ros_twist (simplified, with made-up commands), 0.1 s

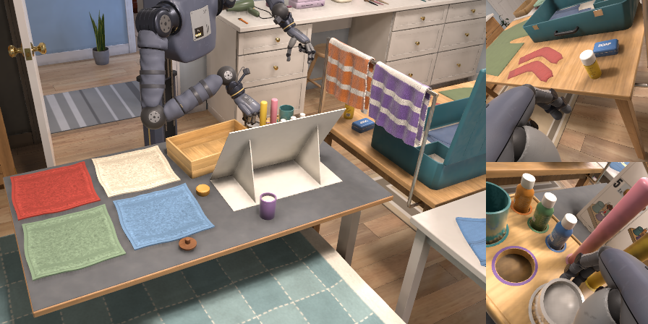R 414 -77 60, 1 15 -99, 100 -10 -1, 53, tips 15 12 124, 24 80 125, 6 79 126, -11 43 56, -22 42 51. L 399 351 188, 8 -16 -98, -98 -18 -5, 78, tips 15 0 124, 24 -93 126, 6 -93 125, -10 -40 66, -21 -39 59. Base. Camera 1239 -1654 1004, -41 74 -53, 87 50 3

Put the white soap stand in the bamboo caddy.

right_twist: {linear: {x: 0.002, y: 0.001, z: -0.018}, angular: {x: 0.00, y: 0.00, z: 0.00}}
right_gripper: {position: 0.038}
right_thumb: {thumb_x: 0.000, thumb_y: 0.000, thumb_z: 0.000}
right_index: {index_x: 0.000, index_y: 0.000, index_z: 0.000}
right_middle: {middle_x: 0.000, middle_y: 0.000, middle_z: 0.000}
right_ring: {ring_x: 0.000, ring_y: 0.000, ring_z: 0.000}
right_little: {little_x: 0.000, little_y: 0.000, little_z: 0.000}
left_twist: {linear: {x: 0.000, y: 0.000, z: 0.000}, angular: {x: 0.00, y: 0.00, z: 0.00}}
left_gripper: {position: 0.078}
left_thumb: {thumb_x: 0.000, thumb_y: 0.000, thumb_z: 0.000}
left_index: {index_x: 0.000, index_y: 0.000, index_z: 0.000}
left_middle: {middle_x: 0.000, middle_y: 0.000, middle_z: 0.000}
left_ring: {ring_x: 0.000, ring_y: 0.000, ring_z: 0.000}
left_little: {little_x: 0.000, little_y: 0.000, little_z: 0.000}
cmd_vel: {linear: {x: 0.000, y: 0.000}, angular: {z: 0.00}}
